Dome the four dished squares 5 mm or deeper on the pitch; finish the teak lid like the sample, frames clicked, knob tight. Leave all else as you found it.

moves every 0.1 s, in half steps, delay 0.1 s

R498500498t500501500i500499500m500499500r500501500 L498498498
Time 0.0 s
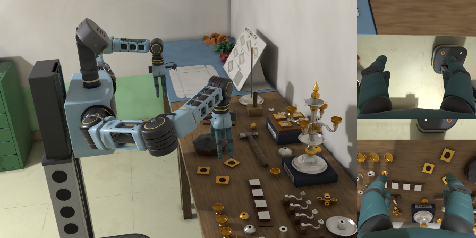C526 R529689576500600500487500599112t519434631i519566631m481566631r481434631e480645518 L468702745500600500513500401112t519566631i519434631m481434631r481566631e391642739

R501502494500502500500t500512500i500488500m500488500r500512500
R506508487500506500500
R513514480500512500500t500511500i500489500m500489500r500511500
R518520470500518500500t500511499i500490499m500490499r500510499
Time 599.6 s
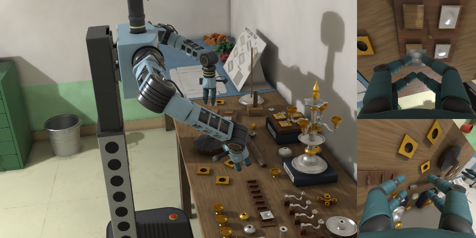C526 R544710583506579561451449571042t519471631i519529631m481529631r481471631e479622541 L528720738499600498481498402018t518517630i519483630m481494626r481508626e474645788

R545526385455414459500 L498500502
R545526385457410464500
R544526387458408470500
R544524389459408476500
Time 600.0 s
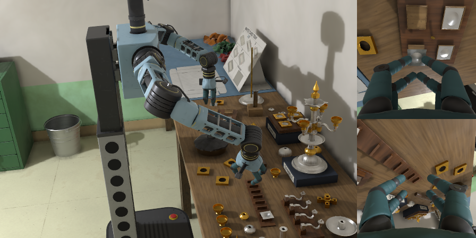C526 R552715563502591542412481545042t519471631i519529631m481529631r481471631e483628542 L528721738500600499482499402018t518517630i519483630m481494626r481508626e474645788

R541524397462412481500
R532520414468426485500e538530516
R523514435475442488500
R514508462483464494500
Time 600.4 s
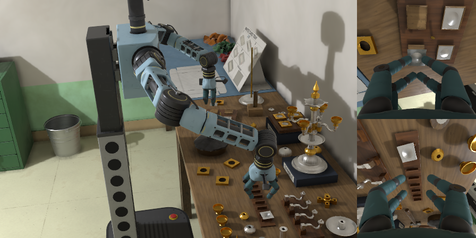C526 R559719544498598521400498498042t519471631i519529631m481529631r481471631e490635544 L528721738500600499482499402018t518517630i519483630m481494626r481508626e474645788

hold
hold
hold
hold
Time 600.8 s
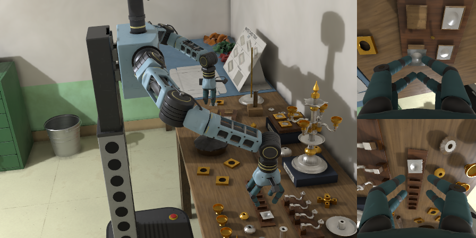C526 R561720539497599514402500482042t519471631i519529631m481529631r481471631e492636545 L528721738500600499482499402018t518517630i519483630m481494626r481508626e474645788

L496520501502500500500
L495538503
L495550503
L495546503
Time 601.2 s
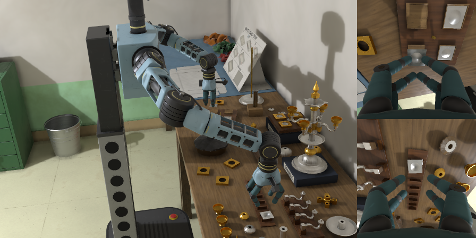C526 R561720539498599514402500482042t519471631i519529631m481529631r481471631e492636545 L528723738500600500482500402018t518517630i519483630m481494626r481508626e474646788

L495530503
L496516501
hold
hold
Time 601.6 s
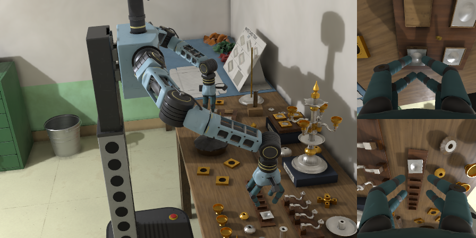C526 R561720539498599514402500482042t519471631i519529631m481529631r481471631e492636545 L528729738500600500482500402018t518517630i519483630m481494626r481508626e474648787

hold
L500498500
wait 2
L500498502
Lt500492497i500511496m500501500r500499500
Lt500496499i500507498m500496502r500503502
Lt500503500i500498500m500487504r500512504
Lt500508501i500491501m500482504r500517504
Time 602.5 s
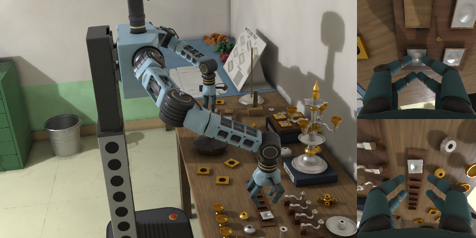C526 R561720539498599514402500482042t519471631i519529631m481529631r481471631e492636545 L528729738500600500482500402018t518517630i519483630m481493627r481508627e474649787

Lt500509501i500490501m500484503r500515503
hold
hold
Li500499500
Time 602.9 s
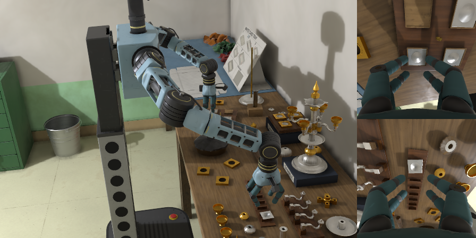C526 R561720539498599514402500482042t519471631i519529631m481529631r481471631e492636545 L528729738500600500482500402032t518525631i519476631m481477631r481523631e474648787

hold
hold
L498480500
L498460500
L498436500e499472510
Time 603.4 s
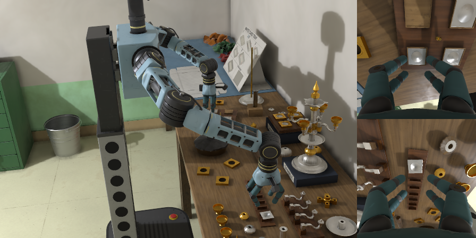C526 R561720539498599514402500482042t519471631i519529631m481529631r481471631e492636545 L528728738500600500482500402036t518526631i519474631m481474631r481526631e474648787

L498424500
L498428502
L498444502
L500466502
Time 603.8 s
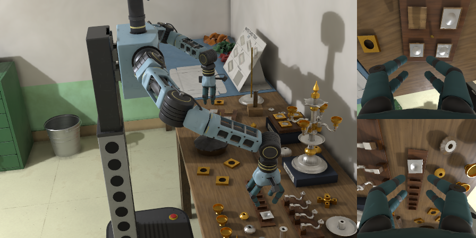C526 R561720539498599514402500482042t519471631i519529631m481529631r481471631e492636545 L528716738500600500482500402036t518526631i519474631m481474631r481526631e473644789

hold
hold
hold
hold
R500512498
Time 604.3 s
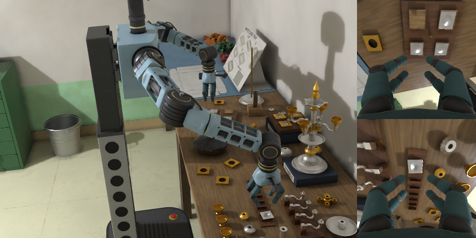C526 R561720539498599514402500482042t519471631i519529631m481529631r481471631e492636545 L528713738500600500482500402036t518526631i519474631m481474631r481526631e473642789

R503526496500500498500
R504544499
R504550501
R501546504500498500500
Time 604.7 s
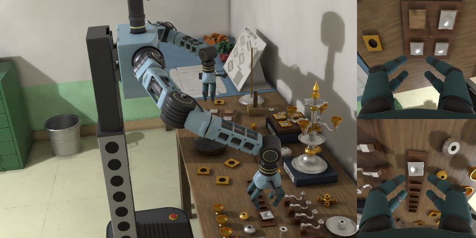C526 R561724539498599514402501482042t519471631i519529631m481529631r481471631e494638546 L528713738500600500482500402036t518526631i519474631m481474631r481526631e473642789

R499536504
R497522504
hold
hold
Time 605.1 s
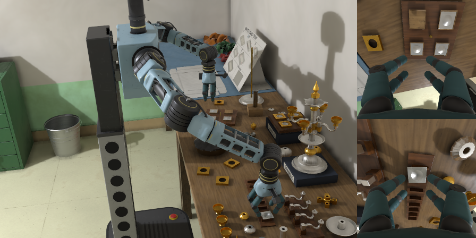C526 R562731539498599514402500482042t519471631i519529631m481529631r481471631e496642548 L528713738500600500482500402036t518526631i519474631m481474631r481526631e473642789

hold
Rt500506500i500494500m500494500r500506500
Rt500512500i500488500m500488500r500512500
Rt500512500i500488500r500512500
Rt500503500i500497500m500495500r500505500
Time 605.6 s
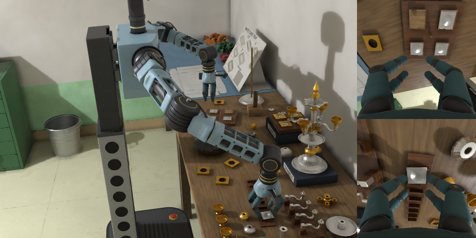C526 R562732539498599514402500482036t519474631i519527631m481526631r481474631e496642548 L528713738500600500482500402036t518526631i519474631m481474631r481526631e473642789

Rt500502498i500493497m500498498r500502498
Rt500504498i500491497m500498498r500502498
Rt500508498i500488497m500494498r500506498
hold
hold
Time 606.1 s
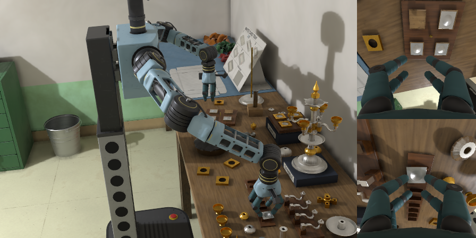C526 R562731539498599514402501482028t519478631i519523631m481517629r481484629e496642548 L528713738500600500482500402036t518526631i519474631m481474631r481526631e473642789

hold
Rt500505499i500492498m500496499r500503499
Ri500491498m500496499r500504499
Rt500506498i500490497m500495498r500505498
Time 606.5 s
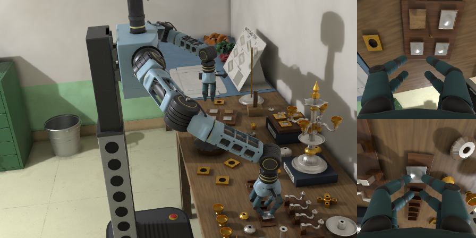C526 R562731539498599514402501482018t519483630i519517630m481512629r481488629e496642548 L528713739500600500482500402036t518526631i519474631m481474631r481526631e473642789

R498500500500500500500t500507498i500488496m500495498r500505498
hold
L498498500
hold
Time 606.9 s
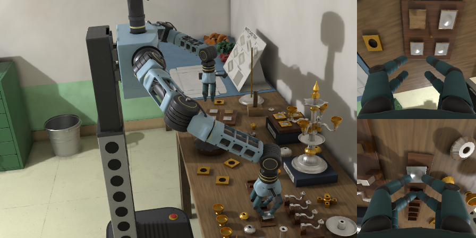C526 R562731539498599513402500482018t519483630i519517630m481507627r481493627e496642548 L528713738500600500482500402036t518526631i519474631m481474631r481526631e473642789

R498498500
hold
hold
hold
